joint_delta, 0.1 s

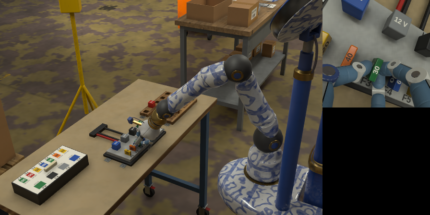R joints -46 19 -26 117 -19 15 132, 560 154 38, 56 -1 -83, -3 -100 -1, 2, tips 0 -13 144, 7 5 144, -2 5 144. Torso joints 422. Base. Camera -268 1287 1023, 46 -73 -50, -86 -51 -3

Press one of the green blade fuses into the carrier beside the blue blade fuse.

R507496507494504517488549t500536471i460475451m537475450 T499 B500500500
